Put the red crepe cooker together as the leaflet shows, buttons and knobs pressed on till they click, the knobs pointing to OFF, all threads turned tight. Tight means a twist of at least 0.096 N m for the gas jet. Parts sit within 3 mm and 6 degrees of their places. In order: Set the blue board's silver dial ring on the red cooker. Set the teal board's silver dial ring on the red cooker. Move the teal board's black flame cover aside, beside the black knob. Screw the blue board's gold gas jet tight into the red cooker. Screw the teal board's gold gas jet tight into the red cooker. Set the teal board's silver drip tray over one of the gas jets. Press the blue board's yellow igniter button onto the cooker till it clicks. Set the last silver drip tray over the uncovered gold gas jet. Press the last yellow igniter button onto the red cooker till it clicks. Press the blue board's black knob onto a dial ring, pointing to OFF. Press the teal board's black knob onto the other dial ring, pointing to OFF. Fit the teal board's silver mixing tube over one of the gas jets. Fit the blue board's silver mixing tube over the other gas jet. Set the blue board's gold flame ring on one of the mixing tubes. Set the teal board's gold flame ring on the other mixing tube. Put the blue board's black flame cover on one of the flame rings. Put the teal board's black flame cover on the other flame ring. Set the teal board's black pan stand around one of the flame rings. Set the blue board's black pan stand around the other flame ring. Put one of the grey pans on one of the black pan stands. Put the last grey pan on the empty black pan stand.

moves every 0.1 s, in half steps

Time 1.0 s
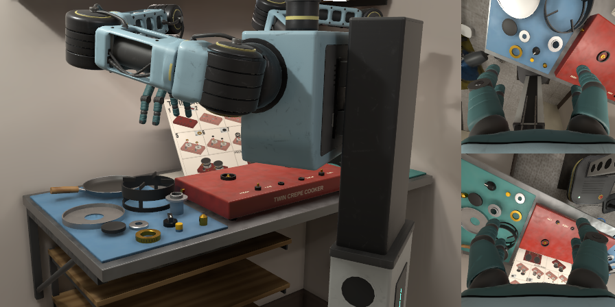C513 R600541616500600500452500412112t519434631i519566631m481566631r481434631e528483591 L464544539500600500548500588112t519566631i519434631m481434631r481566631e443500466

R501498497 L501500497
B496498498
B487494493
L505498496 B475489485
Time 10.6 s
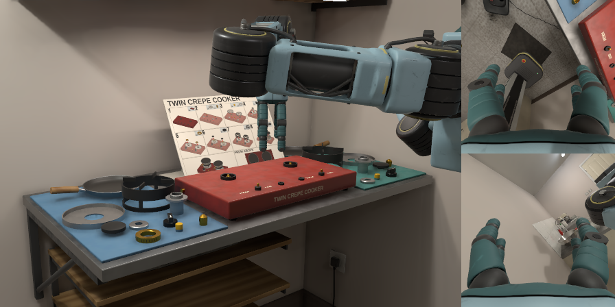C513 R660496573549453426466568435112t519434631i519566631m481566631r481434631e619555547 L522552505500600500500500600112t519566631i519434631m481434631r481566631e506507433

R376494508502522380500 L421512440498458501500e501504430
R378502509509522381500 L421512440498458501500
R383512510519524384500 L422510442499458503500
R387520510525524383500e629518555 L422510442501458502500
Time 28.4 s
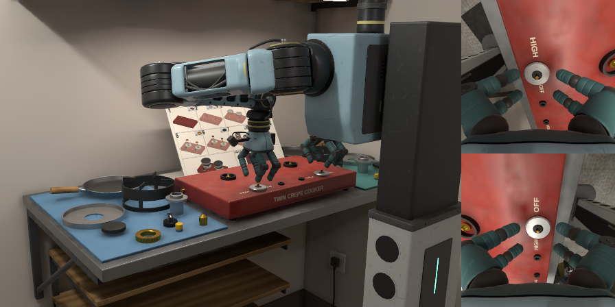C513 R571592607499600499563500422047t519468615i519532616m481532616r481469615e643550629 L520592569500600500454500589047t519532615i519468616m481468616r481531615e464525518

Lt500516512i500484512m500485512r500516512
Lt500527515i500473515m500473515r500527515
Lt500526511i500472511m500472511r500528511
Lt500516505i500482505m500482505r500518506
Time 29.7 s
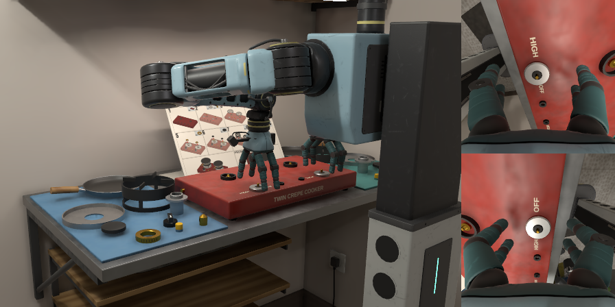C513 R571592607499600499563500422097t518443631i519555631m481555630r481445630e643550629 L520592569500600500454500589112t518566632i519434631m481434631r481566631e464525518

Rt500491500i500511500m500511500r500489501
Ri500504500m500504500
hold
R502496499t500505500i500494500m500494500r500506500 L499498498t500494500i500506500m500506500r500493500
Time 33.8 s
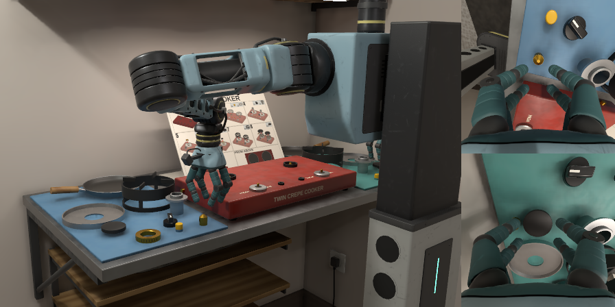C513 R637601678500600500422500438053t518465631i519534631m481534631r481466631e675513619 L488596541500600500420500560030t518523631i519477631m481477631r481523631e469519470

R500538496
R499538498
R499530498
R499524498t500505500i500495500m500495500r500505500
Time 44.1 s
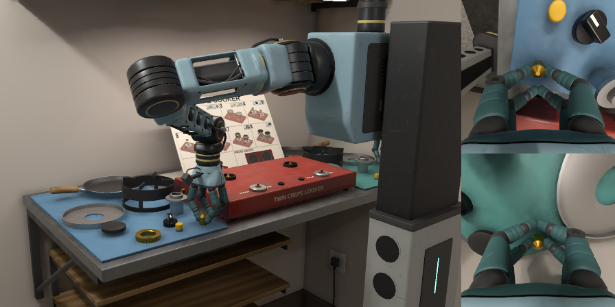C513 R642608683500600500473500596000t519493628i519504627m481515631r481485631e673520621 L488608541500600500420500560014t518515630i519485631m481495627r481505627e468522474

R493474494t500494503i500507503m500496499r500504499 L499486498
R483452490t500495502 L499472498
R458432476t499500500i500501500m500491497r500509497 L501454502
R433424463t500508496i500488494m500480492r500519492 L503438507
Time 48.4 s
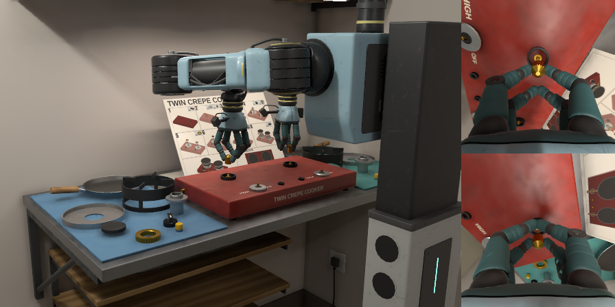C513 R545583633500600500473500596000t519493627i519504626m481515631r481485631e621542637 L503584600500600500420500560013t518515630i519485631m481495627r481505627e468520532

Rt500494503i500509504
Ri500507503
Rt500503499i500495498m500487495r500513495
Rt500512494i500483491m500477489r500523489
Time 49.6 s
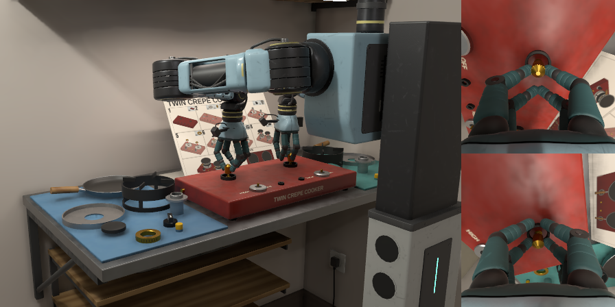C513 R545591632500600500473500596008t519487630i519511629m481516631r481484631e622544636 L503591600500600500420500560014t518515630i519485631m481495627r481505627e469523532

Rt500515493i500479489m500474487r500527487
Ri500480489m500473486r500527486 L501506497
R501502497t500508496i500488493m500475487r500524488
Rt500501499i500497498m500484493r500515493
Rt500494502i500507502m500494498r500505498
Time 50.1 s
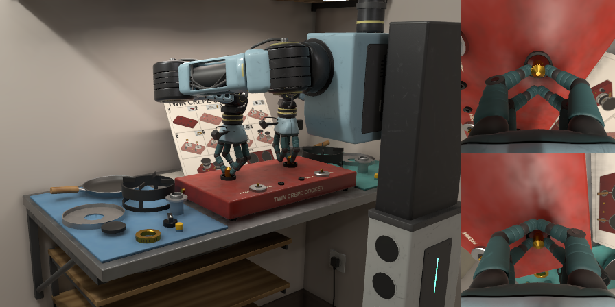C513 R545593632500600500473499596000t519493628i519504627m481515631r481485631e622545635 L503593600500600500420500560013t518515630i519485630m481495627r481505627e469524532

R501500497499502498500t500494503i500508503m500495499r500504499
R501500502499518498500t500495502m500495498 L500500496500516500500
R500500504500542500500t500503499i500497499m500487495r500512496 L503500492500540500500
R502502510500578500500t500511495i500485493m500478490r500522490 L506500489500574500500
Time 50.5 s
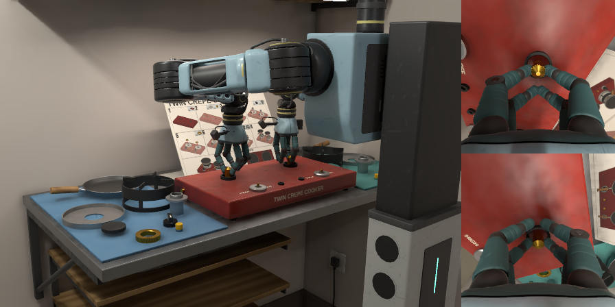C513 R545593633500600500481500598007t519488630i519511629m481516631r481484631e621545635 L503593599500600500425500566013t518515630i519485630m481495627r481505627e469524532

R502500516500608500500t500515493i500479489m500473486r500527486 L508500484500604500500
R508500518500630500500t500511495i500484491 L507500480500624500500e495488493
R510500520500640500500t500504498i500492496m500480491r500520491e505524487 L503502477500632500500e494486492
R515500515500644500500t500498501i500502501m500489496r500510496 L501502476500636500500
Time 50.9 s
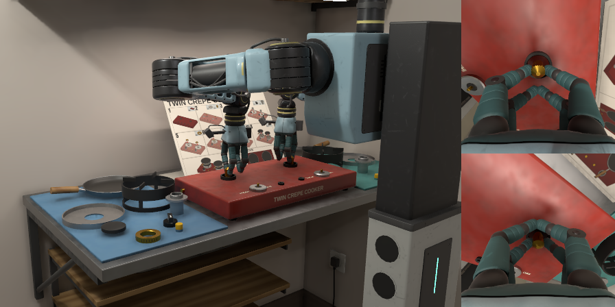C513 R546593636500600500545500589000t519493628i519504627m481515631r481485631e622547634 L505593597500600500478500598013t518515630i519485630m481495627r481505627e468522531

R519500514502644499500t500493503i500508503m500496499r500504499 L497502477500638500500
R521500509502644499500t500494502i500508503 L493500477500638500500
R522500506502644499500t500498501i500504501m500494498r500507498e516514491 L489500479499638498500
R524502501500644500500t500507497i500491496m500483493r500518493e518510492 L486500482499638498500
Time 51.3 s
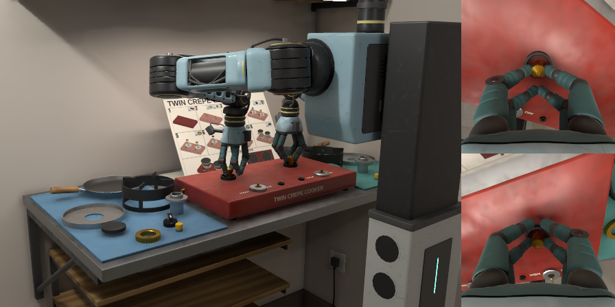C513 R549593638500600500596500528008t519487630i519511629m481515631r481483631e624551632 L504593593500600500552500585013t518515630i519485630m481495627r481505627e467521528

R523500499500644500500t500515493i500480489m500474487r500527486e520506496 L483502485499638498500
R523500493500644500500i500480490r500528486e519502499 L480502489500638500500
R521500489499644498500t500508496i500488493m500477488r500526487e517500499 L480502493500638500500
R520500485499644498500t500501500i500497499m500486494r500516494e515498500 L480502498500638500500
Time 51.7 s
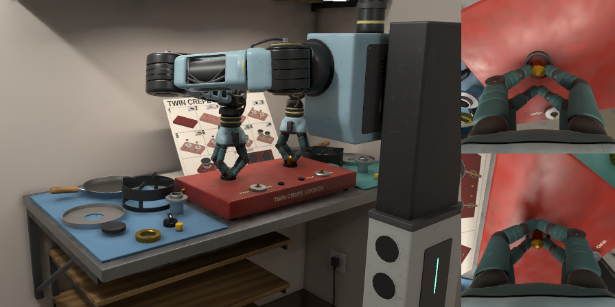C513 R552593637499600500586501449000t519493627i519504626m481514630r481484631e628552631 L501593591500600500597500524013t518515630i519485630m481495627r481505627e466520526

R516500482499644498500t500494502i500507503m500496498r500506498e513500499 L478502500500638500500
R513500479499644498500t500494502i500508503m500497499r500505498e509498501 L480502504500638500500
R510500476499644498500e504502498 L482500510500638500500
R505500476500644500500t500503499i500497498m500489496r500514495e500500500 L484500513500638500500
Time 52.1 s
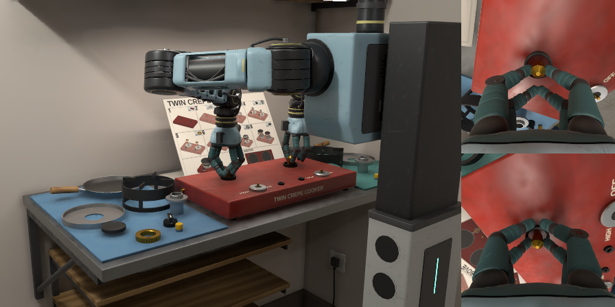C513 R554593634500600500522500402007t519488629i519511629m481515631r481483631e630551631 L498593592500600500586500449013t518515630i519485630m481495627r481505627e466518525

R501500476500644500500t500511496i500485493m500479491r500523490e496502500 L487502516500640500500
R494500476500644500500t500514494i500479489m500474487r500528486e491502499 L492502516500640500500
R491500478498642501500i500484491e484510494 L495502519500638500500
R490500482498624501500t500505498i500493496m500481491r500521491 L498502516500620500500
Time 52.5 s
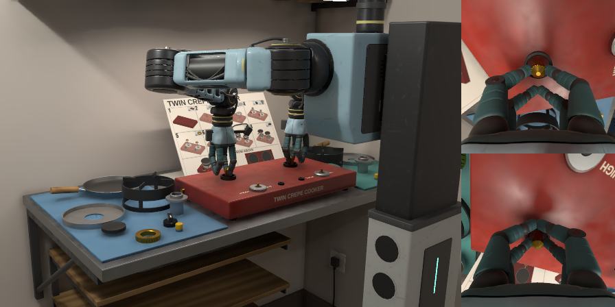C513 R554593631500600500444500417000t519493628i519504626m481514631r481484631e629552631 L496593595500600500525500403013t518515630i519485630m481495627r481505627e466517527

R492500486498602501500t500499500i500499500m500487495r500514495 L501500513500598500500t500486495i500523489m500514493r500486493
R494498490500566500500t500497501i500503501m500491496r500511496 L503500507500564500500t500494498i500510496m500506497r500494497
Rt500490502i500511503m500498499r500502499 Lt500501500i500499500m500499500r500501500
R503498497500496500500t500486503i500517504m500505500r500495500 L503498497501496502500t500503500i500497500m500497500r500503500
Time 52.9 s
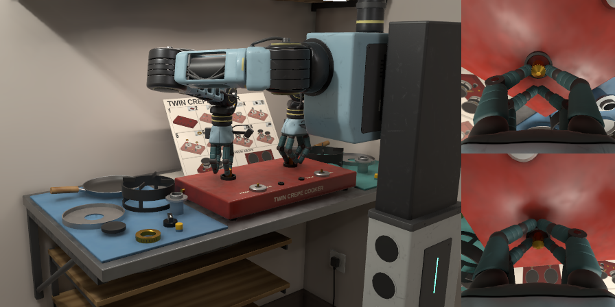C513 R552593629500600500413500451002t519489629i519507627m481516631r481484631e627554629 L496593597500600500482500402015t518516631i519484631m481494628r481506628e467517528

R508498499500460500500t500487502i500516503m500506500r500494500 L501498491501460502500t500504500i500496500m500496500r500504500
R511498506500420500500t500493501i500510502m500506500r500494500 L503498486501420502500t500505500i500495500m500491502r500509502
R514498512500386500500r500497500 L503498481500386500500i500495500m500490502r500511502
R511498517500364500500m500501500 L507498480500364500500i500498501m500490503r500510503e495500489
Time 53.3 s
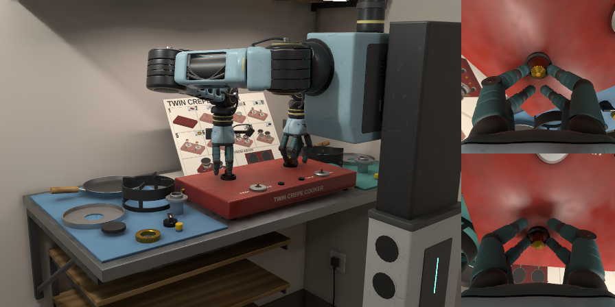C513 R554593630500600500436500423029t519477631i519522631m481522631r481478631e629552631 L496593595500600500518500402026t518521631i519479631m481486629r481514629e466518527

R510498520500354500500 L510498478500352500500i500499500m500493502r500507502e495500489
R507498521500352500500t500501500 L514498481500348500500e497500493
R500496522500350500500i500499500 L519498483500348500500m500497501r500503501
R496496521502350499500 L521498487500348500500
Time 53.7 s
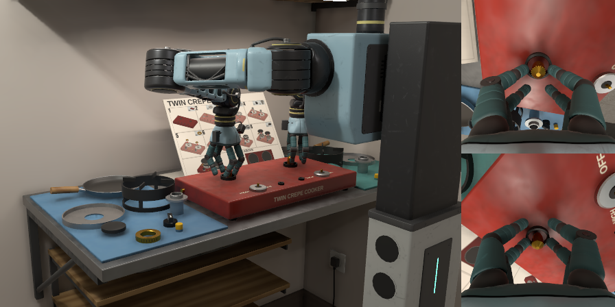C513 R555593634500600500513500401028t519478631i519522631m481522631r481478631e631547634 L498593592500600500585500448027t518522631i519478631m481480631r481520631e466518525

R491498519500350500500 L522500491500348500500
R487498516500350500500 L523500497500348500500
R482498514500350500500 L523498503500348500500
R480498510501350502500 L521498509500346500500
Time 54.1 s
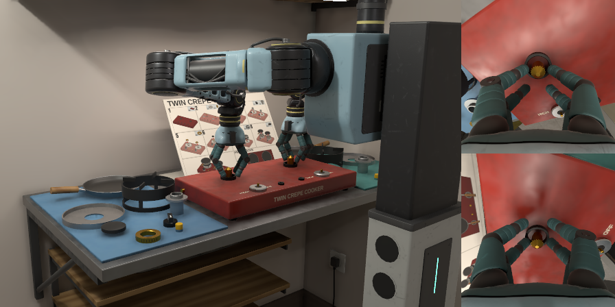C513 R553593637500600500583499445027t519478631i519521631m481522631r481478631e629543636 L502593592500600500595500531027t518522631i519478631m481479631r481521631e466520526

R478498505501350502500 L518498512501346502500e508504518
R476498499501350502500 L515498515501346502500
R476498495501350502500 L511498517501348502500
R478498490500350500500 L506500519500348500500
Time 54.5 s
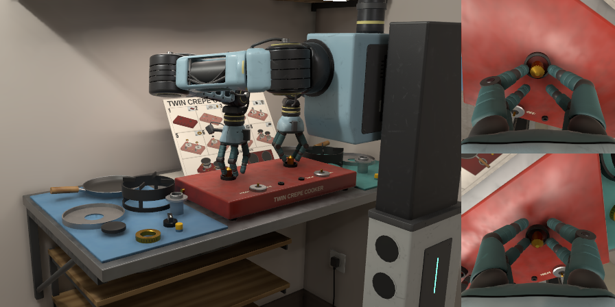C513 R549593638500600500596500526027t519478631i519521631m481522631r481478631e625540638 L504592595500600500538500593027t518522631i519478631m481479631r481521631e467521529

R480498484500350500500 L501500519502348499500
R483498481500350500500 L497500519502348499500
R487498479501348502500 L492498518500348500500
R492500475501348502500 L489500515500348500500e507506512
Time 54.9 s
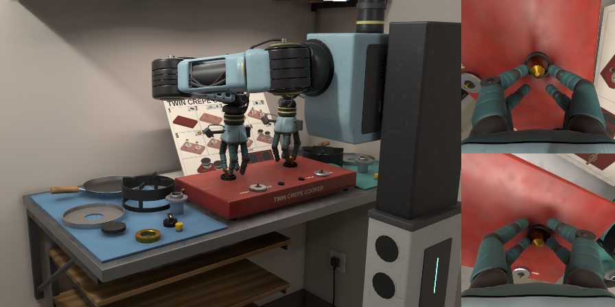C513 R546593635500600500543500590027t519478631i519521631m481522631r481478631e622537638 L504593598500600500454500589027t518522631i519478631m481479631r481521631e469523531

R496498474501350502500t500503500i500497500m500497500r500503500 L486500514500348500500t500497500i500503500m500504500r500496500
R502498473500350500500t500504500 L482500510500348500500t500490500i500510500m500505500r500495500
R507498475500352500500t500506498i500491497m500491497r500510497 L479500507500348500500i500506500m500505500r500495500
R510500478500368500500t500504500i500496500m500496500r500504500 L479498502500366500500t500496500i500504500m500505500r500495500
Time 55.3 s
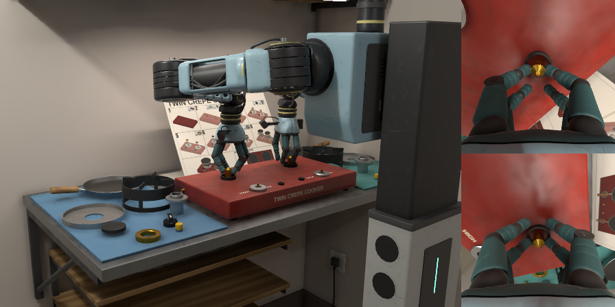C513 R546592632500600500460500592020t519482631i519518630m481518630r481482630e622535639 L501593600500600500403500523017t518516631i519483631m481483631r481517631e469524532

R510500483500394500500t500504501i500497501m500499501r500504501 L484498498500392500500t500502500i500499500m500505500r500495500
R508500488499430498500t500502501i500499502m500502501r500497501 L490500496501430502500t500494498i500510497m500508497r500492497
Rt500504500i500497501 Lt500486494i500519492m500516492r500483492
R499500498500506500500t500504499i500494498m500492498r500507498 L501502497500504500500t500480491i500528486m500523487r500476487
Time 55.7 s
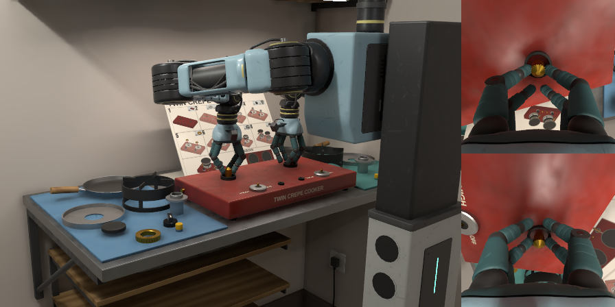C513 R547593630500600500422500563013t519486631i519515631m481519631r481482631e623533640 L499593600500600500403500475015t518515631i519484631m481491629r481509629e469525531

R495500504500540500500t500511496i500484493m500481493r500519493 L508500499500540500500r500481489
R493500509500580500500t500515492i500476487m500472487r500528487 L514500498500580500500i500527486m500516491r500485491
R491500515500614500500t500513493m500473487r500526487 L520500496500614500500
R492500518500636500500t500508496i500487493m500476489r500524489 L523500493500638500500e500486506
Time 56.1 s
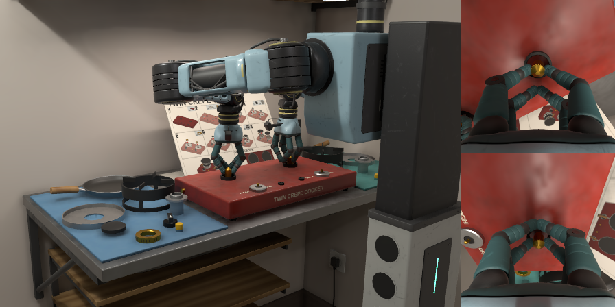C513 R546593631500600500449500586000t519494628i519504627m481516631r481486630e622535639 L501593600500600500401500510014t518514630i519485631m481494627r481505627e469525532

R496500521500646500500t500501499i500497498m500485494r500514494 L523500488500648500500
R502500521500648500500t500494502i500507502m500495498r500504499 L521500483500652500500
R507500521500650500500t500494502i500508503m500496499 L517500478500652500500
R512500519502650499500 L512500476500652500500
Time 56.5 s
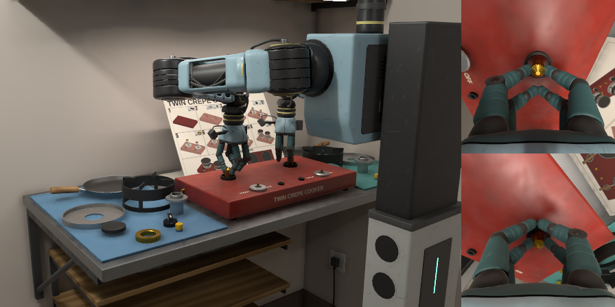C513 R545593635500600499530501595003t519489629i519508628m481517631r481485631e622537639 L504593599500600500442500581014t518514630i519485631m481494627r481505627e469523532

R516500517502650499500t500503499i500496499m500488496r500512496 L506500474500652500500
R521500513502650499500t500511495i500484492m500478490r500522490 L502500473500652500500
R522500510502650499500t500514493i500479488m500473486r500527486 L497500473499652498500
R524500505502650499500i500484491m500474487r500527486 L492500475499652498500e490484482
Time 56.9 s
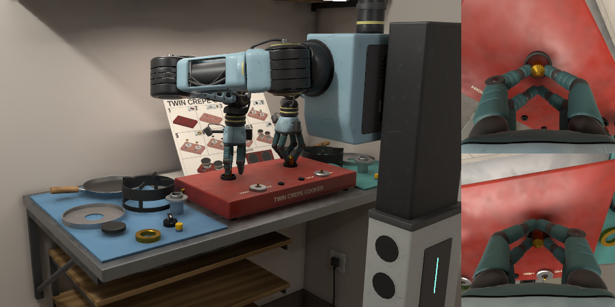C513 R548593638500600500591500540000t519493628i519504627m481515630r481485631e625539638 L505593595500600500524500597014t518514630i519485631m481494627r481505627e468522529

R524500501502650499500t500505498i500492496m500481492r500521491 L486500478500652500500
R524500496500650500500t500498501i500502501m500491497r500511496 L482500482500652500500
R524500490500650500500t500494503i500508503m500497499r500505499 L479500485500652500500
R522500486499650498500t500494502 L476500490500652500500
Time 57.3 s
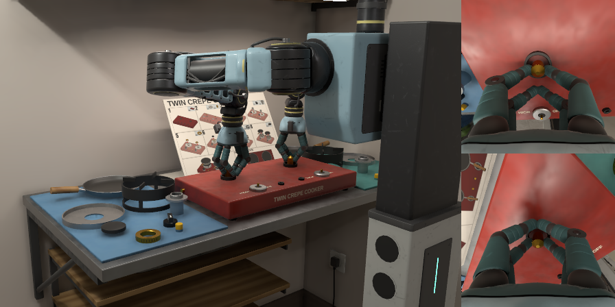C513 R552593638499600500591501458000t519491629i519507628m481515631r481484631e629542636 L502593592500600500589500545014t518514630i519485631m481494627r481505627e466519527

R518500482499650498500t500498501i500504501m500494498r500508497 L476500495500652500500
R515500479499650498500t500507497i500491495m500484493r500519492 L477500501500652500500
R512500476500650500500t500514493i500480489m500475487r500528486 L476500506500652500500
R507500475500650500500t500513494i500481490m500474487r500528486 L479500511500652500500
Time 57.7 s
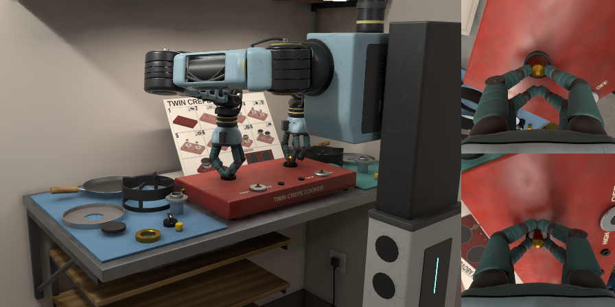C513 R554593635500600500528500404000t519493628i519505626m481515630r481484631e631545635 L498593591500600500592500461013t518514630i519485631m481494627r481505627e466519525

R502500473500650500500t500508496i500488493m500477488r500526487e492536482 L482500514500652500500e505490511
R496500476499650498500t500501500i500498499m500486494r500517493 L486500519500654500500
R492500475497650499500t500494502i500507503m500496498r500506498 L490500522500652500500
R492500480498632501500t500493502i500509503m500497499r500505498 L495500519500634500500
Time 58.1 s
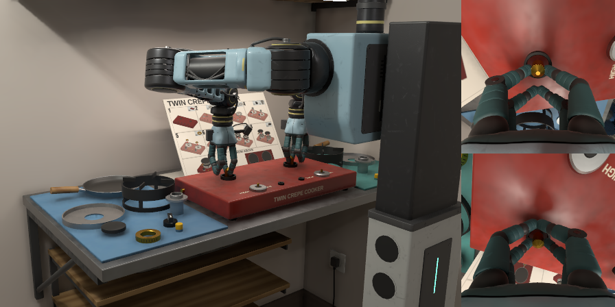C513 R554593631500600500446500416000t519492628i519506627m481516631r481485631e629551632 L496593594500600500530500405013t518515630i519485631m481494627r481505627e466517527

R491500484500608500500t500495502i500507503 L498500516500608500500
R494500490500570500500t500503499i500497499m500488496r500512495 L500500511501570502500
R495500493t500511495i500484493m500478490r500522490 L502500506500538500500
Rt500515493i500479489m500472486r500527486
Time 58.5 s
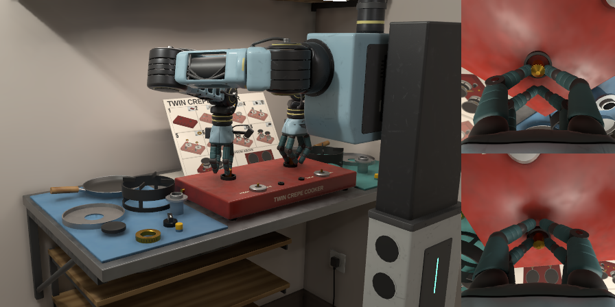C513 R552593629500600500413500451000t519492628i519507627m481516631r481486630e627554630 L495593597500600500482499402013t518515630i519485631m481494627r481505627e467517529

R499500498500504500500t500511495i500484491m500473487r500526487
Rt500504498i500493496m500480491r500520491
Rt500498501i500502501m500490496r500510496
Rt500493503i500509503m500496499r500504499 Lt500483493i500526487m500515492r500486492
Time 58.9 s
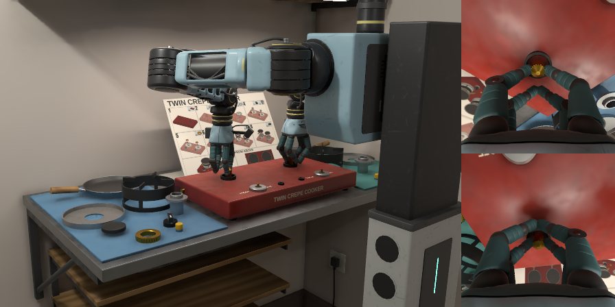C513 R552593629500600500412500452000t519492628i519506627m481516631r481485631e627554629 L496593597500600499479499402013t518515630i519485631m481494627r481505627e467517529

R501498497t500493503i500509503m500497499r500503499 Lt500492497i500513495m500507497r500493497
Rt500491502i500511503m500501500r500499500 L499498498t500501500i500499500m500499500r500501500
R502498499500486500500t500490501i500512502m500504500r500495500 L500498496503484501500t500502500i500498500m500498500r500502500
R505498502500462500500t500492501i500510502m500505500r500494500 L499498492501460502500t500504500i500496500m500496500r500504500
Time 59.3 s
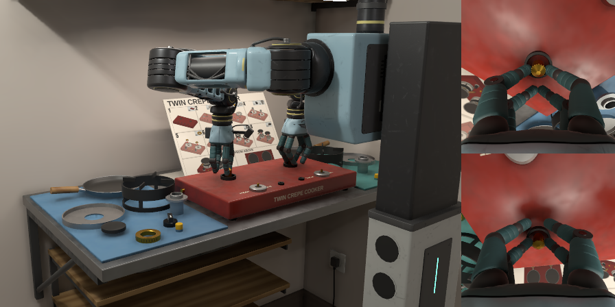C513 R552593629500600500414500449021t519481631i519518630m481519631r481482631e627554630 L495593597500600500484500401018t518517631i519483631m481492628r481507628e467517528

R509498507500426500500 L500498485500426500500t500505500i500494500m500492501r500509501
R513498510500392500500 L502498480500392500500t500505500i500495500m500490502r500511502
R512498514500368500500i500501500r500499500 L508500477500368500500t500502500i500498500m500490503r500510503e495500487
R510498520500356500500i500499500 L512500476500354500500r500507502e495498487
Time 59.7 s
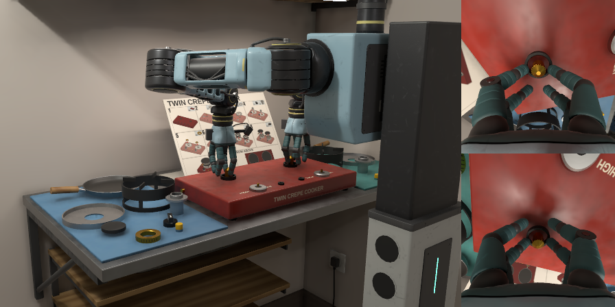C513 R554593631500600500458500409028t519478631i519522631m481522631r481478631e629551632 L496593594500600500542500409027t518522631i519478631m481483630r481517630e466518526

R507500521500352500500i500499500 L515500479500348500500m500495502r500505502
R502500521500350500500t500501500 L518498482500348500500r500503501
R496498521500350500500 L521498487500348500500
R491498519500350500500 L522500491500348500500
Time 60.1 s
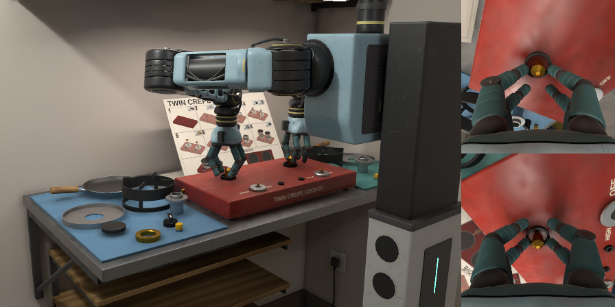C513 R554593635500600500540500408027t519479631i519521631m481522631r481478631e630546635 L499593591500600500596500473027t518521631i519479631m481479631r481521631e466518525

R487498516500350500500 L524500496500346500500r500501500
R484498513501350502500 L524500501500346500500
R480498510501350502500 L524498505500348500500e507504517
R478498505501350502500 L522500510500348500500
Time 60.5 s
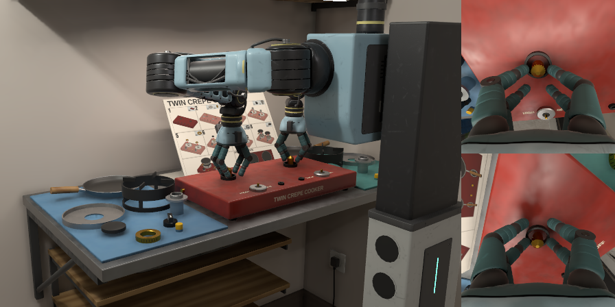C513 R551593638500600500595500470027t519479631i519521631m481522631r481478631e628542637 L503593592500600500583500556027t518521631i519479631m481479631r481522631e466520526

R477498501500350500500 L517500515500348500500
R477500497500350500500 L512500519500348500500
R478498490501350502500 L507498521500348500500
R480498484501350502500 L502498521500346500500
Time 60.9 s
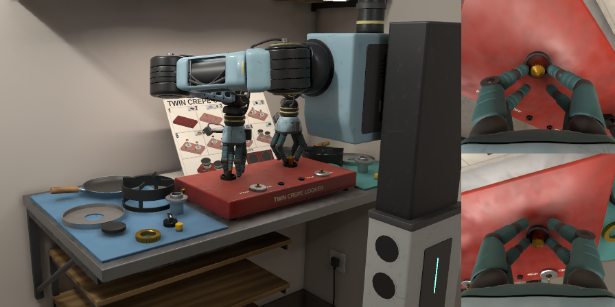C513 R548593637500600500585500552027t519479631i519521631m481522631r481478631e624539638 L505593595501600500511500599027t518521631i519479631m481479631r481522631e468521530

R483498481501350502500 L500500520501346502500
R487498479500350500500 L495500519501348502500
R492500475500350500500 L488500518500348500500e507506512
R496498474500350500500t500501500i500499500m500499500r500501500 L485500515500348500500m500501500r500499500
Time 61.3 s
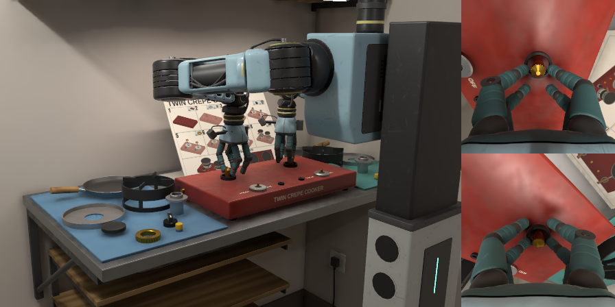C513 R546593634500600500517500599026t519479631i519521631m481522631r481478631e622537639 L503593599500600500431500573027t518521631i519479631m481479631r481522631e469523532

R500498474500350500500t500505500i500495500m500490500r500505500 L480498510500348500500t500491500i500504500m500505500r500495500
R505498476500350500500 L479498507500348500500
R509500479500364500500t500505500i500495500m500495500r500505500 L479498502500362500500t500495500i500504500m500505500r500495500
R510500483500386500500t500505500i500495500m500501500r500505500 L482500499500386500500t500501500i500504500m500505500r500495500
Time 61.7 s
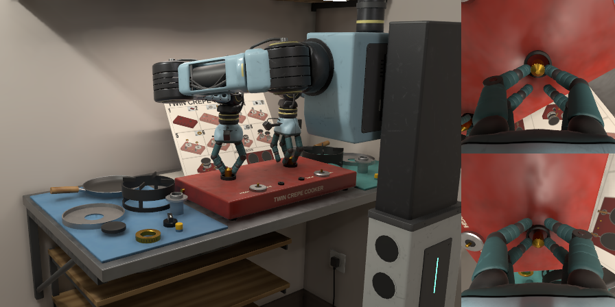C513 R546593631500600500440500580016t519484631i519516631m481517632r481483631e622534639 L500593601500600500400500499018t518516631i519482631m481484631r481517631e469524532

R509500485500422500500t500504500i500495500r500505500 L490500496501422502500i500505500m500505500r500495500
Rt500502499i500497499m500493498r500504499 L494502496501456502500i500502500
R501500497500498500500t500506497i500489495m500483494r500512495 L499502498500496500500t500491497i500509496m500509496r500491496
R497502503500532500500t500512494i500481491m500474489r500520490 L504502500500532500500t500484494i500518492m500518491r500483491
